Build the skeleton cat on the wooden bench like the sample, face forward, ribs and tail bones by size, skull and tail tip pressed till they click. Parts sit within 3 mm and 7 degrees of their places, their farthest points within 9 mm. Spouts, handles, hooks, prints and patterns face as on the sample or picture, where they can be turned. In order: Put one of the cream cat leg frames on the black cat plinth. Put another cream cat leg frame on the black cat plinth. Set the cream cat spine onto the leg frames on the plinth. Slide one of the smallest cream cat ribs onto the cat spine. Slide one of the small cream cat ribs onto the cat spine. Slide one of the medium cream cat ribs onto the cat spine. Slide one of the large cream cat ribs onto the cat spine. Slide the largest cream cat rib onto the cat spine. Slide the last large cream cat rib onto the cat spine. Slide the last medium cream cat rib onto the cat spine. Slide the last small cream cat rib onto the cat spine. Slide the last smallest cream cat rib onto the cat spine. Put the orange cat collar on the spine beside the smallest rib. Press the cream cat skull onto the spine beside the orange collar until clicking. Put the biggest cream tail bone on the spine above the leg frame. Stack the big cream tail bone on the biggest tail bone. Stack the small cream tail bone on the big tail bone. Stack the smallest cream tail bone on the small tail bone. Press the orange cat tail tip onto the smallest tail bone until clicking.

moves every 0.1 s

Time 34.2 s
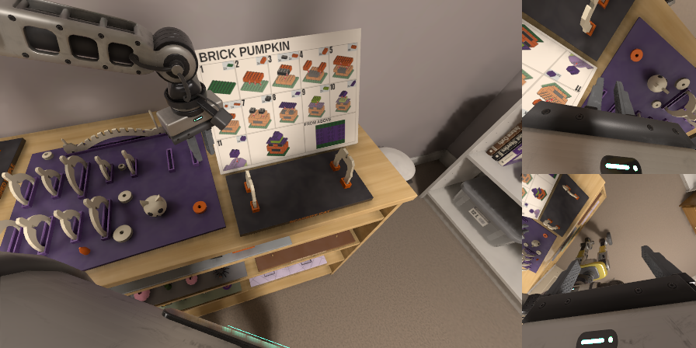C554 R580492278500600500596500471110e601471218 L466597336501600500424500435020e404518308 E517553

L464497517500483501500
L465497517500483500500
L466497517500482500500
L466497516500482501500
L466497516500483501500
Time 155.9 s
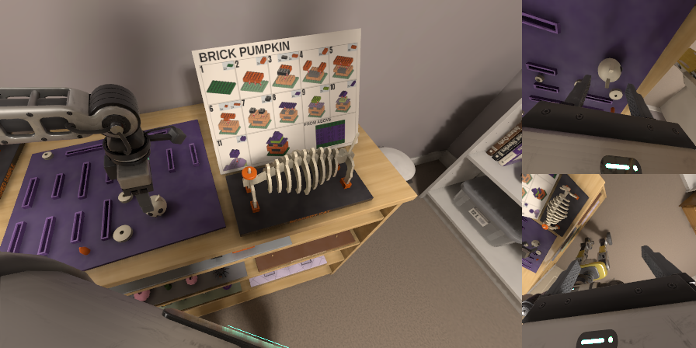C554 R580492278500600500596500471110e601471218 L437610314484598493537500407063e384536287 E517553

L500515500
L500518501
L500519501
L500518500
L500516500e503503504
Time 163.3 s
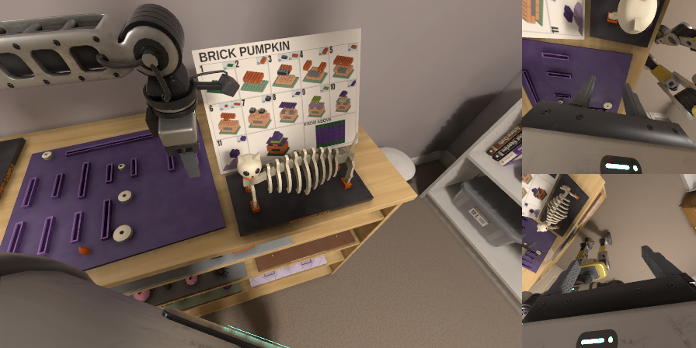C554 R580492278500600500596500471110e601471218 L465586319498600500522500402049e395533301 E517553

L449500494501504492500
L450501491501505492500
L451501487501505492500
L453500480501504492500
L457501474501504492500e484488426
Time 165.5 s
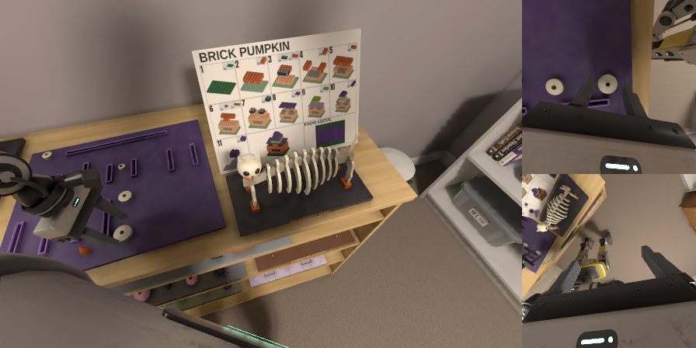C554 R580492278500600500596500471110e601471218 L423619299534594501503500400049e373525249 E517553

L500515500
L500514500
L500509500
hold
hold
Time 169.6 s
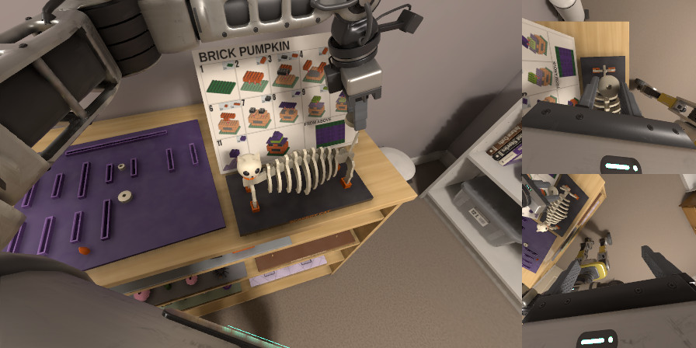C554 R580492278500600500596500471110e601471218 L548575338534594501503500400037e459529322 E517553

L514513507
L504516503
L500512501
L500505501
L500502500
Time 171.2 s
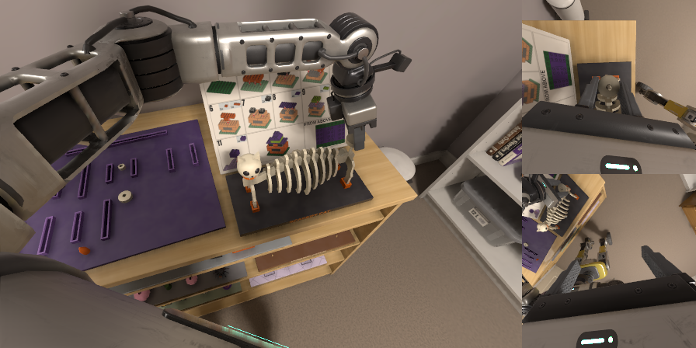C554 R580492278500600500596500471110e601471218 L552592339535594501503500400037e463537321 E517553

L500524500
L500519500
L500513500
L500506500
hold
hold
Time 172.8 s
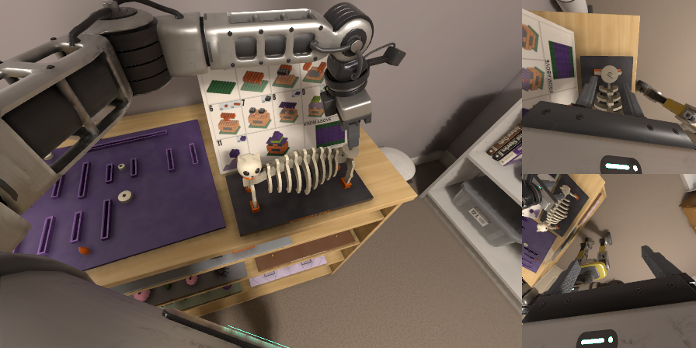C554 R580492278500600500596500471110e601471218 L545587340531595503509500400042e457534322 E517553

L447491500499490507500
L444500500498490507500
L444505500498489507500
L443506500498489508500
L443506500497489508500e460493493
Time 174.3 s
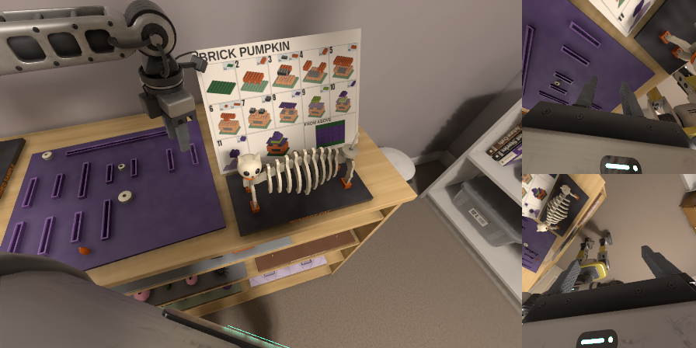C554 R580492278500600500596500471110e601471218 L452591337491599492568500427042e396530303 E517553

L446505486494489506500
L447505483495489506500
L449507479495490505500
L454515479494490504500
L460527481494490504500
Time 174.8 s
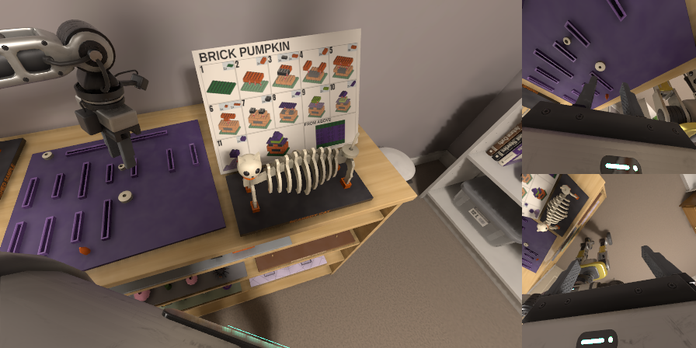C554 R580492278500600500596500471110e601471218 L424596327486597479581500442042e383531287 E517553

L471536486495491504500
L483541491495492503500
L492538496497494502500
L498527499e505503509
L500516500500500501500
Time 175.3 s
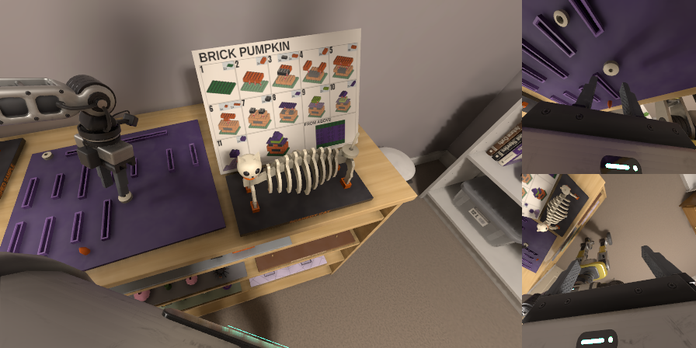C554 R580492278500600500596500471110e601471218 L415615322484594470588500453042e384533286 E517553

L501508500
L500504499
L500501500
hold
hold
L500506501
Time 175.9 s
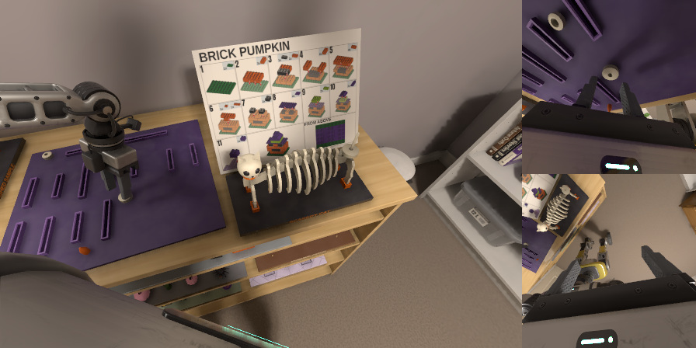C554 R580492278500600500596500471110e601471218 L415617322483594470588500452042e384534288 E517553

L500513501
L500515500
L500514500
L500508500
L500503500
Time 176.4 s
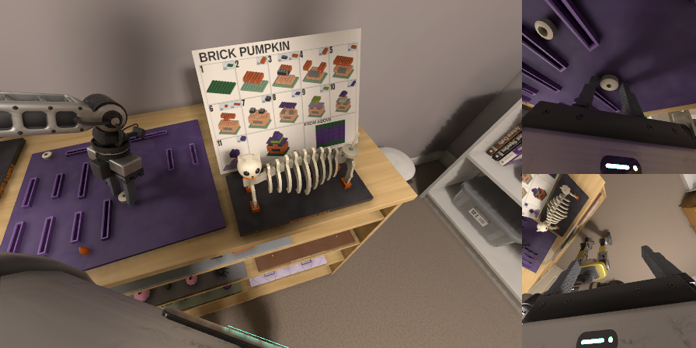C554 R580492278500600500596500471110e601471218 L415624322483594470588500452042e386536290 E517553

hold
L500500500500500500460
L500500500500500500460
L500500500500500500470
hold
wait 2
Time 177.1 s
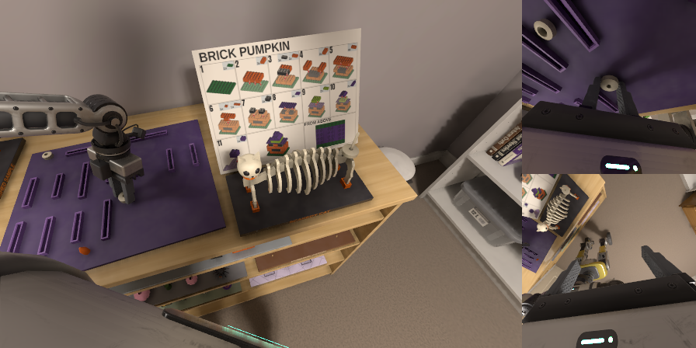C554 R580492278500600500596500471110e601471218 L415624322483594470588500452030e386536290 E517553

L500492501
L501482501500498500500
L504470500500495500500
L507460500500491500500
L515455501499488500500
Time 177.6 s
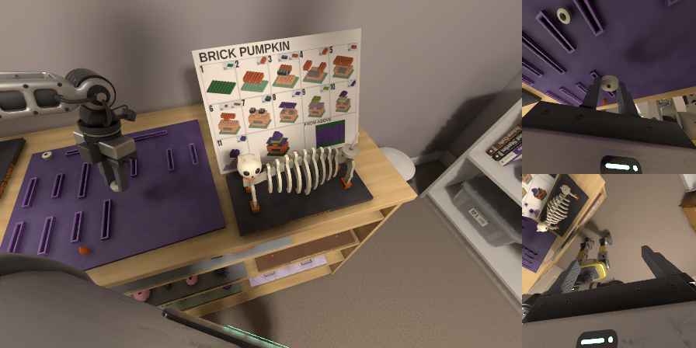C554 R580492278500600500596500471110e601471218 L417609323487594469592500462030e383533286 E517553

L523456502499487500500
L534462503499487500500
L542469504500486500500
L547478505500485500500e515494523
L551486506500484499500
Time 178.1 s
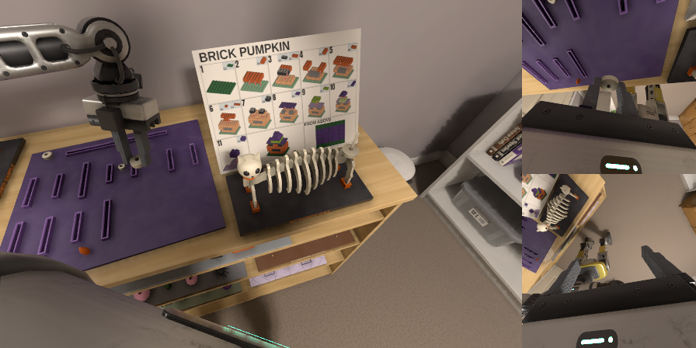C554 R580492278500600500596500471110e601471218 L439592325495594466599500487030e388530293 E517553

L553489506499484499500
L553490506499483500500
L553491506500483500500
L553491506501483500500
L552490506500483500500
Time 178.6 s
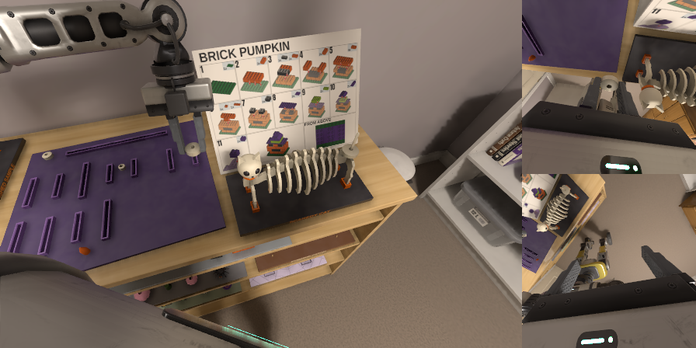C554 R580492278500600500596500471110e601471218 L468586328506594466598501519030e402529308 E517553

L552490507500483499500
Re500500501 L552490507500483499500e531494518
L553490507500483500500
L553490506500483500500
L552490506501483500500
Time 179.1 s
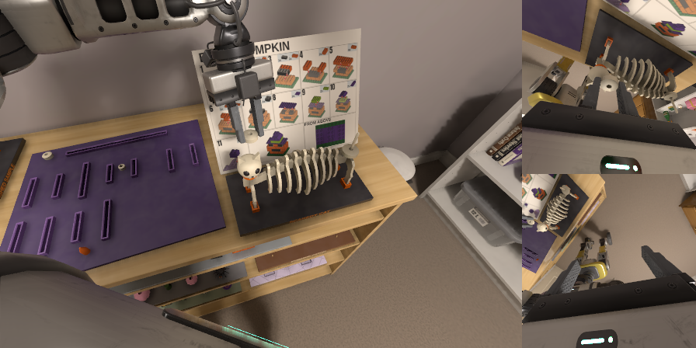C554 R580492278500600500596500471110e601471218 L497581332516594470587501550030e421527318 E517553

L552490507501483500500
L552490507500484499500
L552490507500484499500
L552490507500484500500
L552490507500485500500
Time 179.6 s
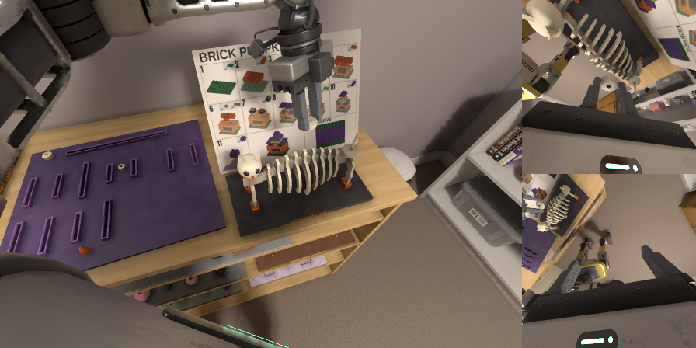C554 R580492278500600500596500471110e601471218 L527575336525594476568501574030e443524323 E517553

L551490507501486500500
L550493507501487499500
L547497506501488499500
L536508505500490500500
L523518504500492500500
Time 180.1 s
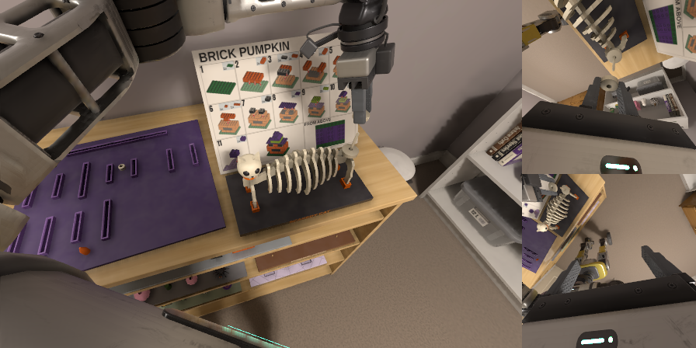C554 R580492278500600500596500471110e601471218 L550575339529594483550501587030e467523320 E517553

L510521502
L502517501
L500510500
L500505500
L500502500
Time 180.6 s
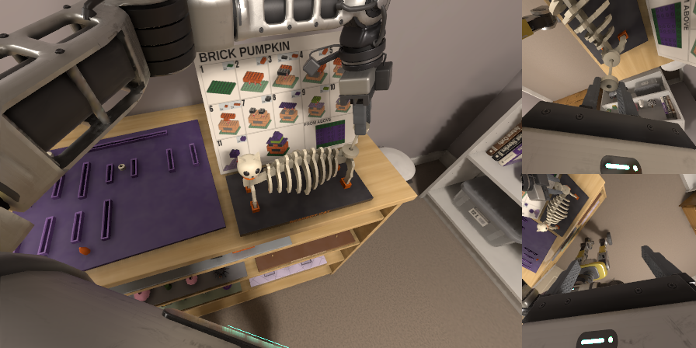C554 R580492278500600500596500471110e601471218 L552581339530594483548500588030e470527319 E517553

hold
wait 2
L500500500500499500500
hold
hold
L499504500
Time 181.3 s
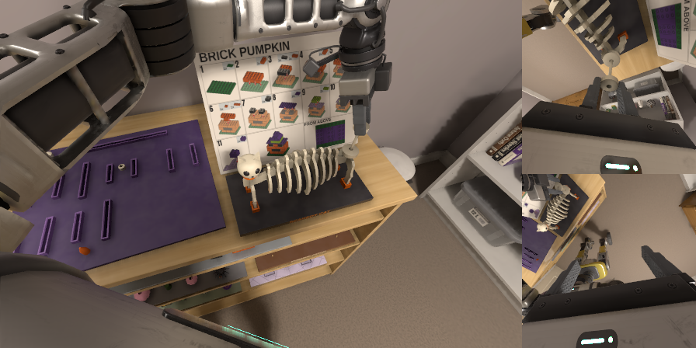C554 R580492278500600500596500471110e601471218 L552582339530594484547500588030e469527319 E517553

L500508500
L500510499
L500510499
L500514500
L500517500
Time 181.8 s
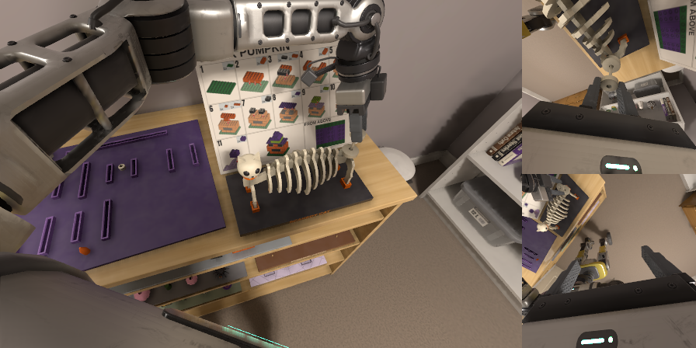C554 R580492278500600500596500471110e601471218 L552587339530594484547500588030e469530319 E517553

L500520500
L500520500501500501500
L500516500
L500511500500500500500
L500505500
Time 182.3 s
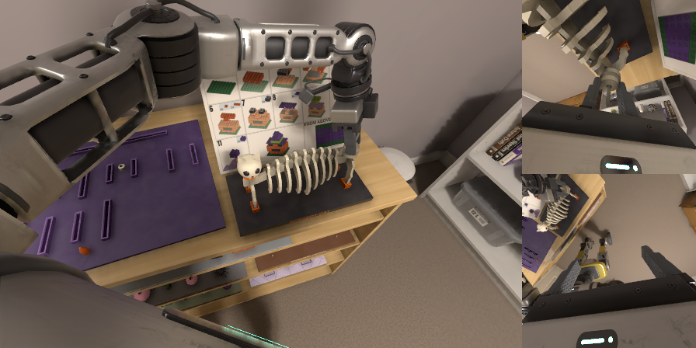C554 R580492278500600500596500471110e601471218 L552596339530594484547500588030e470535319 E517553

hold
hold
L500501500500500500510
hold
L500501500
hold
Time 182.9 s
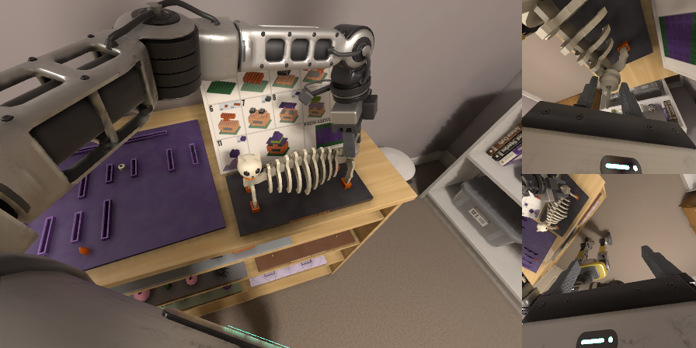C554 R580492278500600500596500471110e601471218 L552597339530594484547500588040e470535319 E517553

L500495500
L500487500
L496477501500500501495
L488469501501500502500
L475470502501500502500
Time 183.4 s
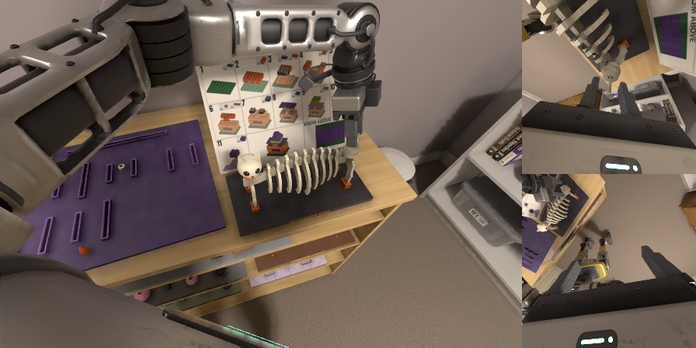C554 R580492278500600500596500471110e601471218 L550588339528595485547500588035e467529320 E517553

L460480504501500503500
L449492505502500504500
L445501505502501504500
L445506505502501504500
L446507505502500505500e457493497
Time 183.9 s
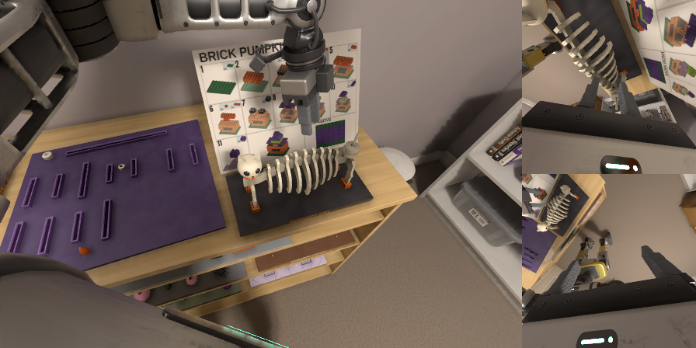C554 R580492278500600500596500471110e601471218 L523583342522597489548499588035e443524323 E517553

L445508505502500505500
L445507505502500505500
L445508504502500505500
L445508505502500505500
L445507505502500505500
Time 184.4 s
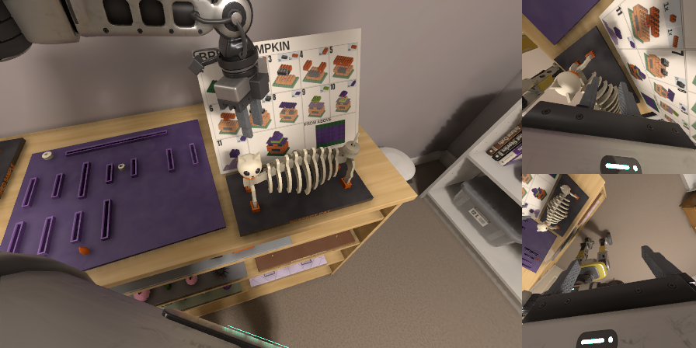C554 R580492278500600500596500471110e601471218 L492587344514599493547500588035e420523317 E517553

L445507505503500506500
L445507505503500506500
L445507505502500505500
L445507505502500505500
L445508505503500506500e473501479
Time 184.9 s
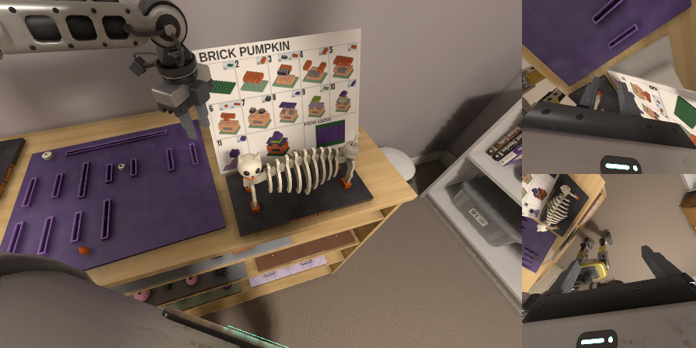C554 R580492278500600500596500471110e601471218 L462591347504600498547500588035e402524307 E517553

L445507505503500506500e475499478
L445507505503500505500
L445507506503500505500
L445507505502500506500
L445507505502500506500
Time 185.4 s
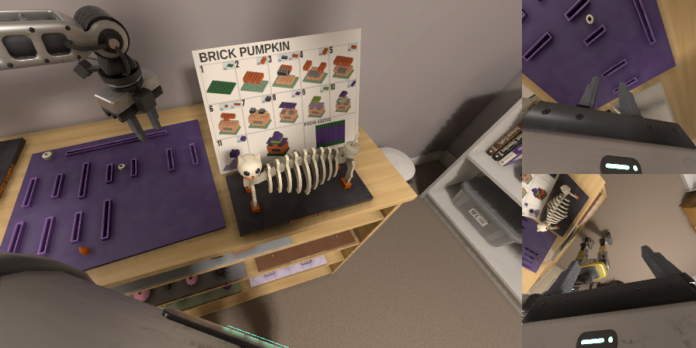C554 R580492278500600500596500471110e601471218 L431595350494600503547500588035e389526294 E517553

L445507505503500505500
L445507505503500505500
L445507505503500505500
L446507506503500505500
L445506506503500505500
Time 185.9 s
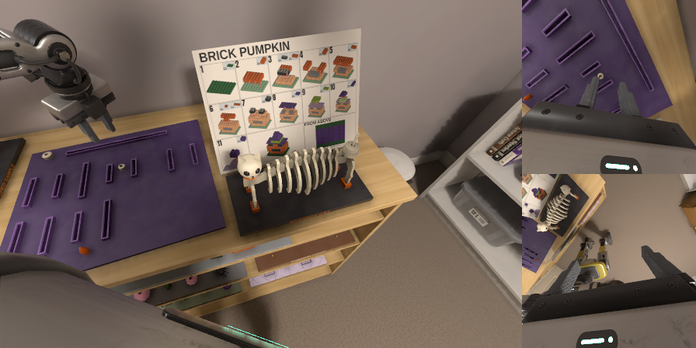C554 R580492278500600500596500471110e601471218 L401599352485599508548500588035e382529283 E517553

L445506505503500505500
L445507505503500505500
L445507505503500505500
L446506505502500505500
L446507505502500505500
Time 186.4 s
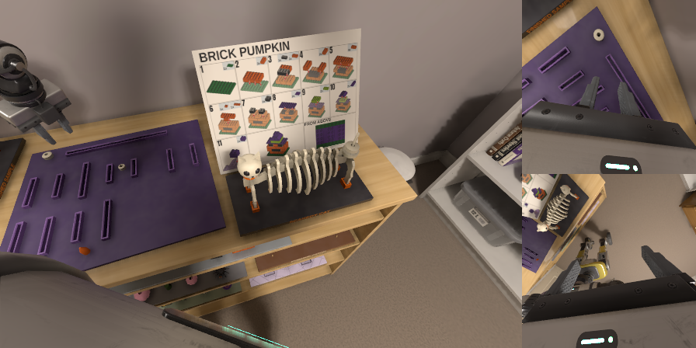C554 R580492278500600500596500471110e601471218 L370603355476596513548500588035e379530279 E517553

L446508505503500504500
L453514504502500504500
L465523503502500504500e507503515
L479526503e508503516
L492522502
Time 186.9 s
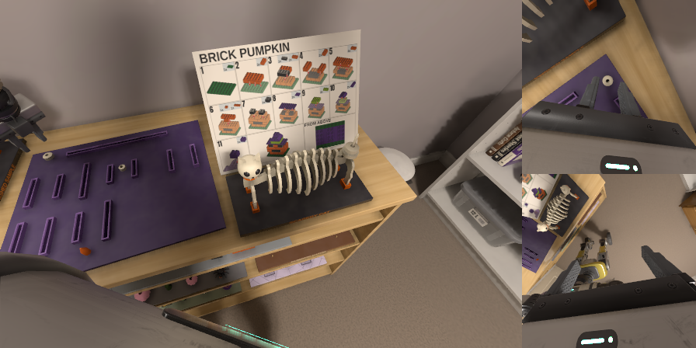C554 R580492278500600500596500471110e602471218 L348613357470594516548500588035e383532285 E517553

L499515501
L500509499
L500504500
hold
hold
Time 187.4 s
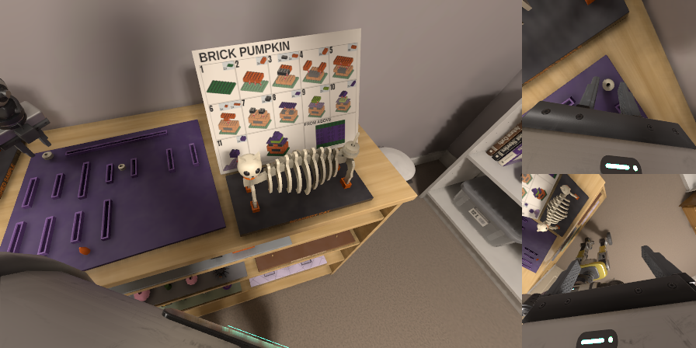C554 R580492278500600500596500471110e601471218 L347617357470594516548500588035e384533287 E517553

L501500500
hold
hold
hold
L501507500
L502513500
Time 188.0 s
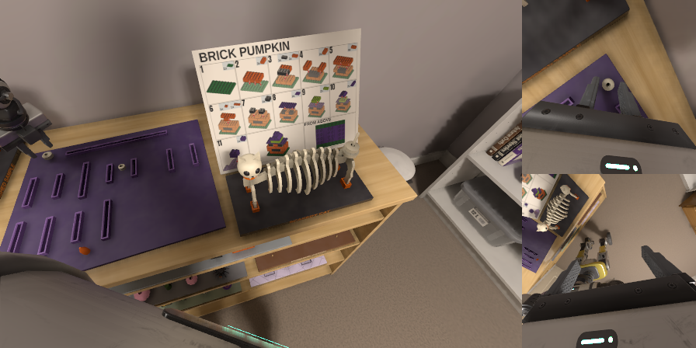C554 R580492278500600500596500471110e601471218 L348619357470594516548500588035e384533288 E517553

L501516500
L500514500
L500508500
hold
L500500500
L500500500500500500465
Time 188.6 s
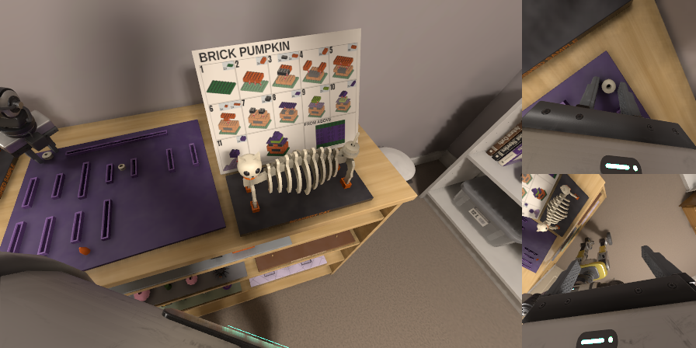C554 R580492278500600500596500471110e601471218 L348624357470594516548500588035e386536290 E517553

hold
hold
hold
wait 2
L502492499
L506484499
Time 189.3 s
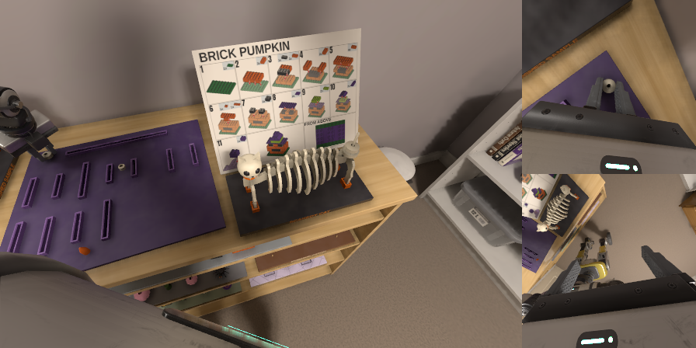C554 R580492278500600500596500471110e601471218 L348623357470594516548500588022e385535289 E517553

L518481499500502500500
L533483498500505500500
L544485497500506500500
L550487496500506500500
L553489495500507500500
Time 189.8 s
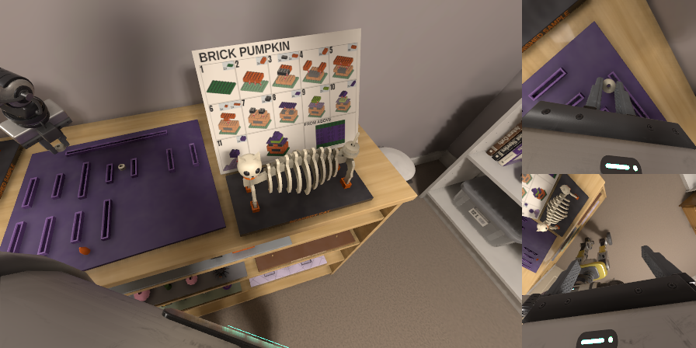C554 R580492278500600500596500471110e601471218 L367614356471594519555500584022e380531280 E517553

L554489495500507500500
L554489496500507499500
L553489496499508499500
L553489496499508500500
L553490495500508500500
